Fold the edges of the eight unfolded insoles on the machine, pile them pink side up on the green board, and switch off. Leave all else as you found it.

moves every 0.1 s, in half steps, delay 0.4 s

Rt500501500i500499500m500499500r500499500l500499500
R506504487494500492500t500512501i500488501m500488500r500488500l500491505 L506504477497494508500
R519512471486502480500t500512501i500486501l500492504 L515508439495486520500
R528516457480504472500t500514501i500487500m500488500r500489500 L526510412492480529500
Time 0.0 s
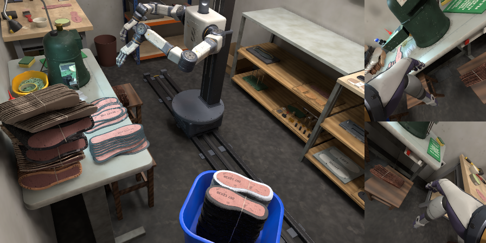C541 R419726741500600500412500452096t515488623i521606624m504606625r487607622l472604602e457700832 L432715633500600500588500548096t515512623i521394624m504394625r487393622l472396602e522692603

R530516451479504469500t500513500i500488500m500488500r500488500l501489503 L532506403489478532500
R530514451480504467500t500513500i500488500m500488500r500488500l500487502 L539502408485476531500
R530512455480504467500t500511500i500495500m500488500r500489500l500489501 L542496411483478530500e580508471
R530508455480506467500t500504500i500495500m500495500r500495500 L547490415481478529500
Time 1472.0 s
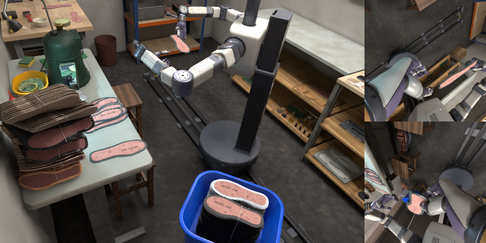C541 R507696691501497400491600497000t515538624i522552625m504551626r488547622l472549609e590675761 L492695621575500566516403483040t515481624i521426625m504426625r488425622l473424610e515676522

B499500505
B499500511
B499501517
B499501523
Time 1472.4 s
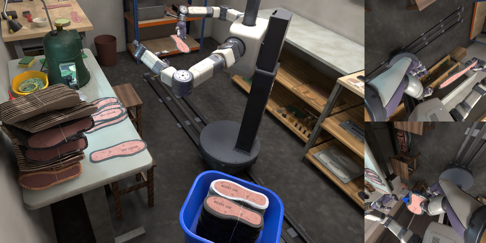C541 R507696690501497400491600497000t515538624i522552625m504551626r488547622l472549609e590675761 L492696621575500566516403483040t515481624i521426625m504426625r488425622l473424610e515676522

B498502529
B497502534
B497502539
B497503544
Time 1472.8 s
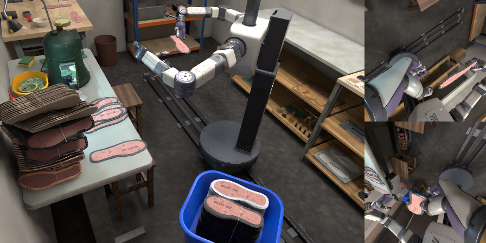C541 R506696687504497400491600497000t515538624i522552625m504551626r488547622l472549609e586675760 L492695617573500568516403483040t515481624i521426625m504426625r488425622l473424610e518676519

B496504549
B495504554
B495505559
B496506563
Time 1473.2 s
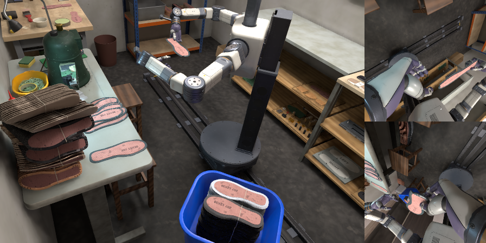C541 R500696673515497401491600496000t515538624i522552625m504551626r488547622l472549609e570675754 L495695602565500576518403485040t515481624i521426625m504426625r488425622l473424610e534676506

B495507566
B495507570
B495508574
B495509578
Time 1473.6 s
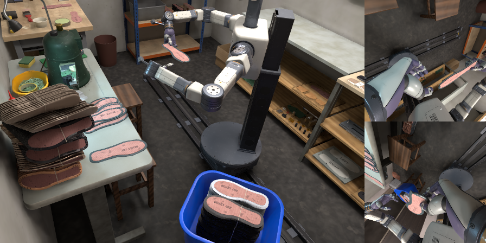C541 R495696654529497404492600494000t515538624i522552625m504551626r488547622l472549609e555675745 L500695583553500585520403488040t515481624i521426625m504426625r488425622l473424610e550676495

B495510579
B495511582
B496512584
B497513584
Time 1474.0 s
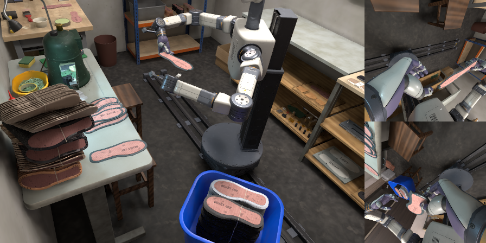C541 R493696625548497413493600493000t515538624i522552625m504551626r488547622l472549609e532675726 L512696556535500594522403492040t515481624i521426625m504426625r488425622l473424610e580676480

B497514587
B498514588
B499514589
B499513588
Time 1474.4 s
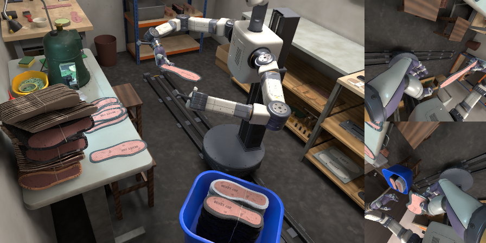C541 R497696590568497427495600492000t515538624i522552625m504551626r488547622l472549609e512675698 L532696528511500599523403498040t515481624i521426625m504426625r488425622l473424610e616676471

B500513587
B502513586
B503513584
B503513585
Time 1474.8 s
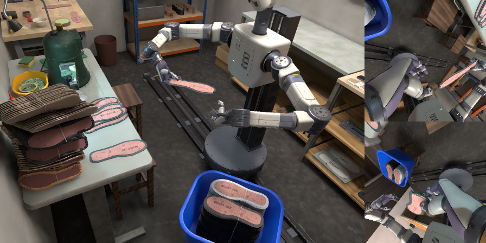C541 R513696549586497449498600491000t515538624i522552625m504551626r488547622l472549609e494675652 L564696500482500598523403504040t515481624i521426625m504426625r488425622l473424610e666676470

B504512582
B504511580
B504510578
B505509575
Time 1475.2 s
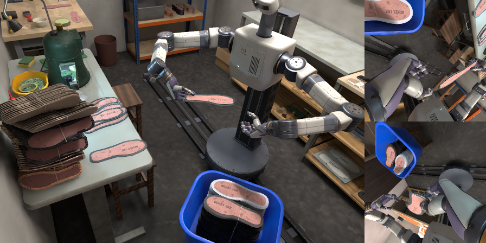C541 R533696518596497473500600490000t515538624i522552625m504551626r488547622l472549609e490675613 L596696484458500591521403510040t515481624i521426625m504426625r488425622l473424610e702676480

B505508572
B505507568
B505506564
B504505558
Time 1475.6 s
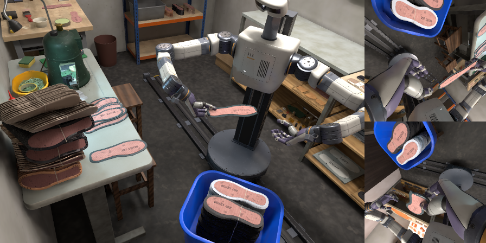C541 R558696495600497496503600491000t515538624i522552625m504551626r488547622l472549609e493675577 L627696475438500578518403515040t515481624i521426625m504426625r488425622l473424610e730676496

B504505555
B504504550
B504503545
Rt502512496m500493496 B503503539
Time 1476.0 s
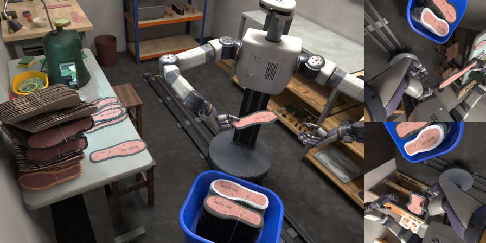C541 R582696479599497515504600491000t515538624i522552625m504551626r488547622l472549609e501675548 L653696474424500565515403518040t515481624i521426625m504426625r488425622l473424610e749676514

B503502534
B503501529
B502502523
B501502518
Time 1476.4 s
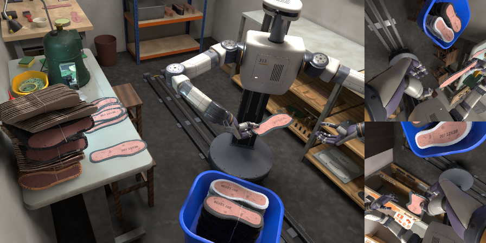C541 R598696472596497528505600492000t515538624i522552625m504551626r488547622l472549609e508675533 L669696476416500554513403520040t515481624i521426625m504426625r488425622l473424610e758676526

B501500511
B500500505
hold
hold
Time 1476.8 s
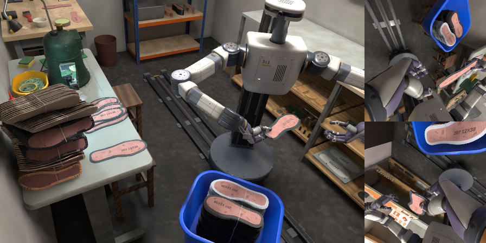C541 R609696469593497536506600493000t516537624i522552625m504551625r488547622l472549609e514675521 L680696479412500547511403521040t515481624i521426625m504426625r488425622l473424610e764676536

hold
hold
hold
R491500501500522500500
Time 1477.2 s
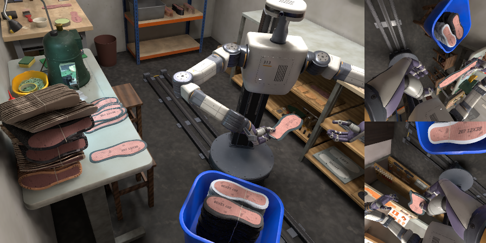C541 R612696468592497538506600493000t516537624i522552625m504551625r488547622l472549609e516675519 L682696480411500545510403521040t515481624i521426625m504426625r488425622l473424610e766676538

R481500500500546500500
R468502500500558500500t500513496
R463502498500558500500
R453502494502558501500
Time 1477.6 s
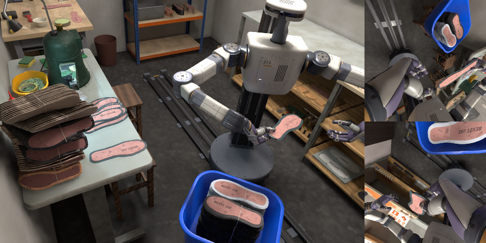C541 R612696468593497537506600492000t516537624i522552625m504551625r488547622l472549609e514675520 L682696480411500545510403521040t515481624i521426625m504426625r488425622l473424610e766676538

R446500492502558501500
R434500494500558500500
R425502495501560498500
R417500496501560498500
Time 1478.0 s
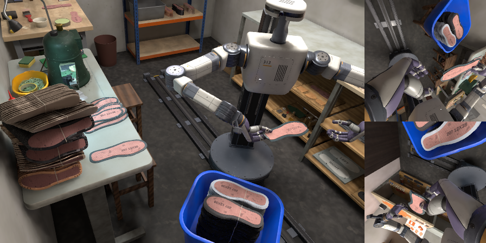C541 R606696466600497500503600491000t516537624i522552625m504551625r488547622l472549609e503673534 L682695480411500545510403521040t515481624i521426625m504426625r488425622l473424610e766676538

R410500498503558499500
R400500501502558501500
R393502503502558501500
R385500507501560498500
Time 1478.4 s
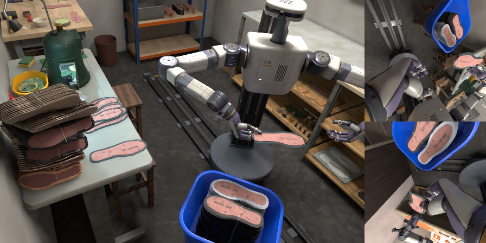C541 R595696463594497465499600491000t516537624i522552625m504551625r488547622l472549609e497670546 L683696480411500545510403521040t515481624i521426625m504426625r488425622l473424610e766676538

R382502512501558498500
R379502519500558500500
R376502522500558500500t500514495m501495497
R374500528501556498500
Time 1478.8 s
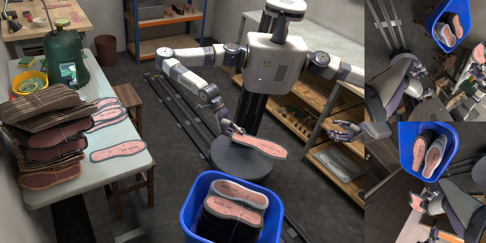C541 R571697462569498427496600493000t516537624i522552625m504551625r488547622l472549609e491667566 L683696480411500545510403521040t515481624i521426625m504426625r488425622l473424610e766676538

R377500531501554498500
R377500536500554500500e506500568 Le499500502
R380502541500552500500
R380500545498552499500
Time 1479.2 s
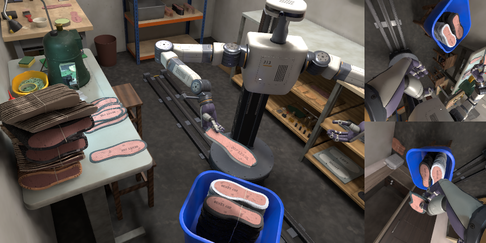C541 R546697465535497406494600495000t515537624i522552625m504551625r488547622l472549609e490666582 L683696480411500545510403521040t515481624i521426625m504426625r488425622l473424610e766676538

R383502550500552500500
R384500555500550500500
R387502558501550498500
R387502562501550498500
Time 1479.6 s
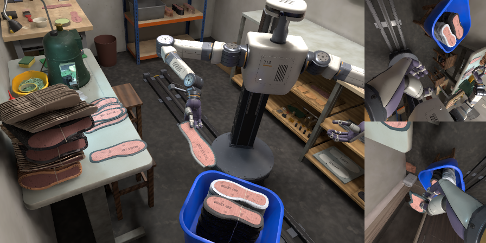C541 R520697472500497400493600497000t515537624i522552625m504551625r488547622l472549609e492666596 L683696480411500545510403521040t515481624i521426625m504426625r488425622l473424610e766676538

R392500566500550500500m500495498e511506540
R395500569500550500500e513508536
R396500574500552500500e512506534
R399500577498552499500e509502529
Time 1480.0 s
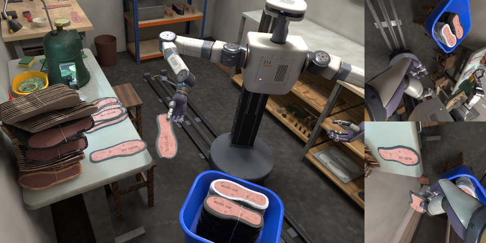C541 R498697482470497405493600499000t515537624i522552625m504551625r488547622l472549609e494665604 L683696480411500545510403521040t515481624i521426625m504426625r488425622l473424610e766676538

R402500580498552499500e510502525
R409502585500552500500e507502522
R410500589500554500500e511504517
R415502593500556500500e507506511
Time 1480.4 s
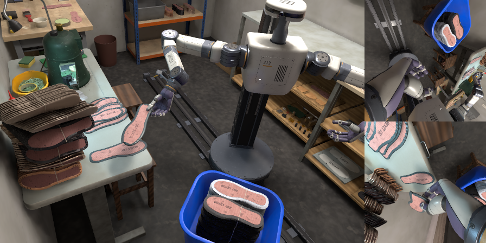C541 R476697497439498420494600502000t515537624i522552625m504551625r488547622l472549609e497666611 L683696480411500545510403521040t515481624i521426625m504426625r488425622l473424610e766676538

R418502594500558500500
R424502596500558500500
R428500591500556500500
R426500565500548500500
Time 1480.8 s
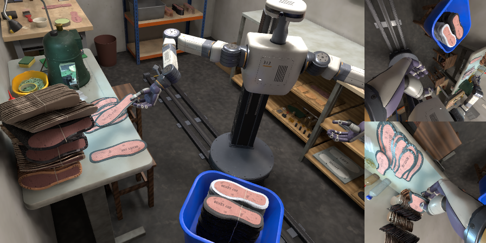C541 R456698515415498447495600504000t515537624i522552625m504551625r488547622l472549609e499667616 L683696480411500545510403521040t515481624i521426625m504426625r488425622l473424610e766677538

R419502531499536502500
R403502487499520502500
R398502458500508500500e474506428
R429500460
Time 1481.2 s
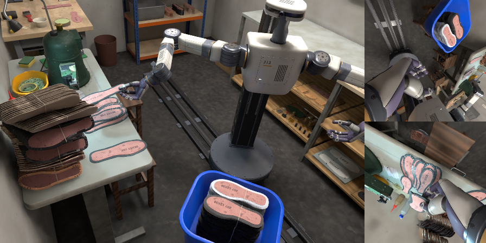C541 R439698535401498484497600505000t515537624i522552625m504551625r488547622l472549609e499667617 L683696480411500545510403521040t515481624i521426625m504426625r488425622l473424610e766676538

hold
R499498497
hold
hold
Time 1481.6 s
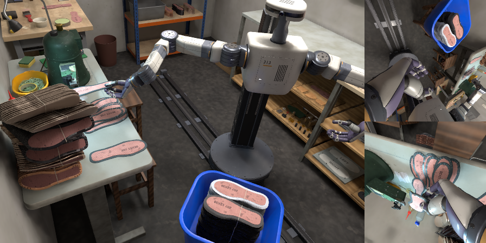C541 R421698536400497501497600505000t515537624i522552625m504551625r488547622l472549609e495667607 L683696480411500545510403521040t515481624i521426625m504426625r488425622l473424610e766676538

hold
hold
R499500497
hold
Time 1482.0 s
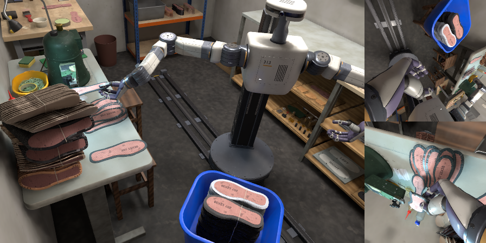C541 R417698534400497501497600505000t515537624i522552625m504551625r488547622l472549609e494667604 L683696480411500545510403521040t515481624i521426625m504426625r488425622l473424610e766676538

hold
R500500500
hold
hold
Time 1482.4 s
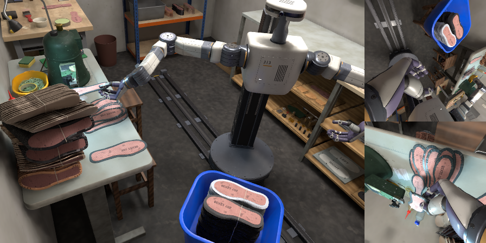C541 R417698534400497501497600505000t515537624i522552625m504551625r488547622l472549609e494667604 L683696480411500545510403521040t515481624i521426625m504426625r488425622l473424610e766676538

hold
hold
hold
hold
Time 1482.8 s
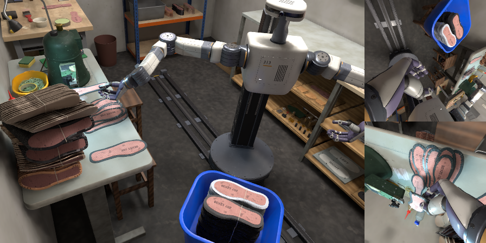C541 R417698534400497501497600505000t515537624i522552625m504551625r488547622l472549609e494667604 L683696480411500545510403521040t515481624i521426625m504426625r488425622l473424610e766676538

hold
hold
hold
hold
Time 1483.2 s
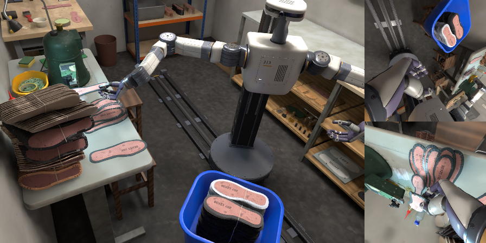C541 R417698534400497501497600505000t515537624i522552625m504551625r488547622l472549609e494667604 L683696480411500545510403521040t515481624i521426625m504426625r488425622l473424610e766676538

hold
hold
hold
hold
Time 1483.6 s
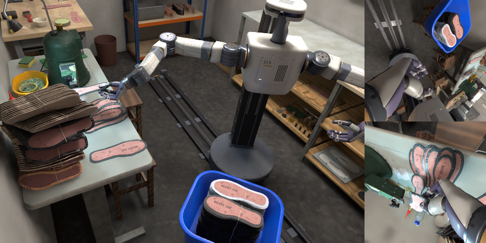C541 R417698534400497501497600505000t515537624i522552625m504551625r488547622l472549609e494667604 L683696480411500545510403521040t515481624i521426625m504426625r488425622l473424610e766676538

hold
hold
hold
hold
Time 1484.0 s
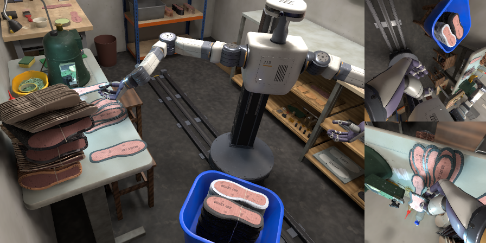C541 R417698534400497501497600505000t515537624i522552625m504551625r488547622l472549609e494667604 L683696480411500545510403521040t515481624i521426625m504426625r488425622l473424610e766676538

hold
hold
hold
hold
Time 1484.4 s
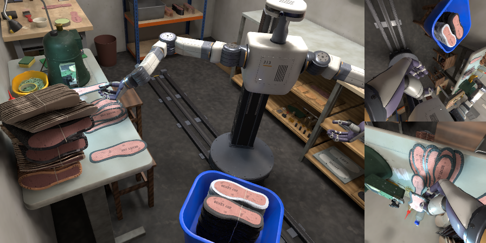C541 R417698534400497501497600505000t515537624i522552625m504551625r488547622l472549609e494667604 L683696480411500545510403521040t515481624i521426625m504426625r488425622l473424610e766676538

hold
hold
hold
hold
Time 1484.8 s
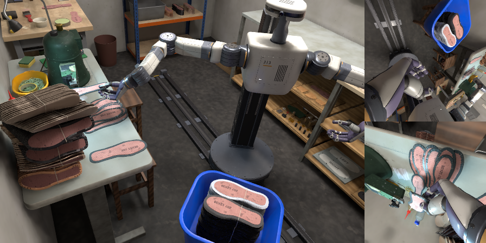C541 R417698534400497501497600505000t515537624i522552625m504551625r488547622l472549609e494667604 L683696480411500545510403521040t515481624i521426625m504426625r488425622l473424610e766676538

hold
hold
hold
hold
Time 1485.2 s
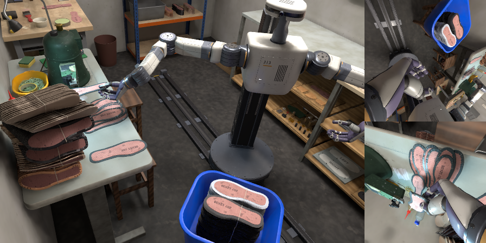C541 R417698534400497501497600505000t515537624i522552625m504551625r488547622l472549609e494667604 L683696480411500545510403521040t515481624i521426625m504426625r488425622l473424610e766676538

hold
hold
hold
hold
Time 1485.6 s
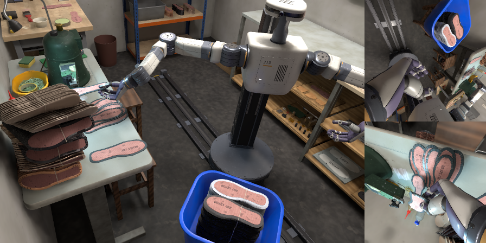C541 R417698534400497501497600505000t515537624i522552625m504551625r488547622l472549609e494667604 L683696480411500545510403521040t515481624i521426625m504426625r488425622l473424610e766676538

hold
hold
hold
hold
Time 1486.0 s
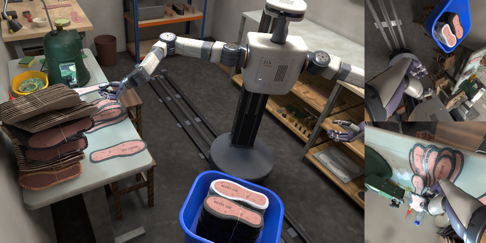C541 R417698534400497501497600505000t515537624i522552625m504551625r488547622l472549609e494667604 L683696480411500545510403521040t515481624i521426625m504426625r488425622l473424610e766676538

hold
hold
hold
hold
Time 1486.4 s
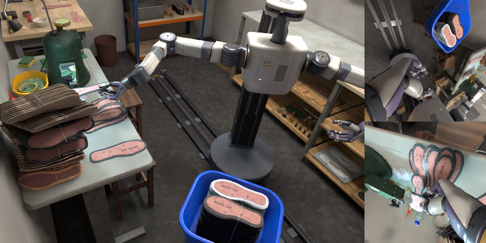C541 R417698534400497501497600505000t515537624i522552625m504551625r488547622l472549609e494667604 L683696480411500545510403521040t515481624i521426625m504426625r488425622l473424610e766676538

hold
hold
hold
hold
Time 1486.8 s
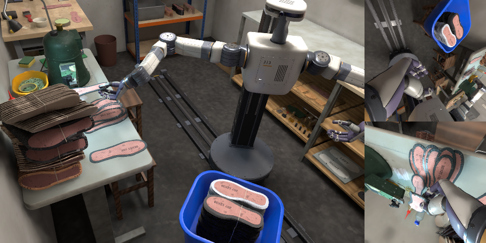C541 R417698534400497501497600505000t515537624i522552625m504551625r488547622l472549609e494667604 L683696480411500545510403521040t515481624i521426625m504426625r488425622l473424610e766676538

hold
hold
hold
hold
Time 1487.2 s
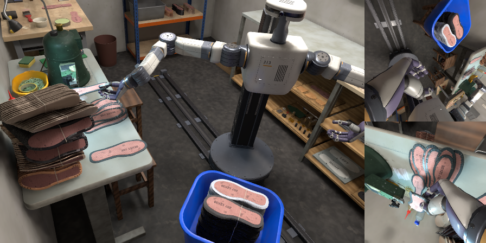C541 R417698534400497501497600505000t515537624i522552625m504551625r488547622l472549609e494667604 L683696480411500545510403521040t515481624i521426625m504426625r488425622l473424610e766676538

hold
hold
hold
hold
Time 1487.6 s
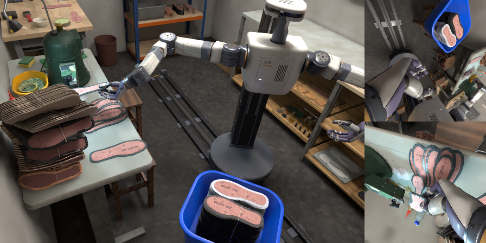C541 R417698534400497501497600505000t515537624i522552625m504551625r488547622l472549609e494667604 L683696480411500545510403521040t515481624i521426625m504426625r488425622l473424610e766676538

hold
hold
Rt501515495m501495498
hold
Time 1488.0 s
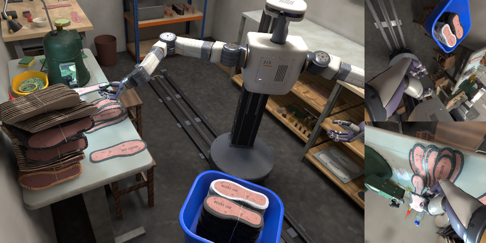C541 R417698534400497501497600505000t515537624i522552625m504551625r488547622l472549609e494667604 L683696480411500545510403521040t515481624i521426625m504426625r488425622l473424610e766676538

hold
R496500501
R472500496501500504500
R443502493501500509500
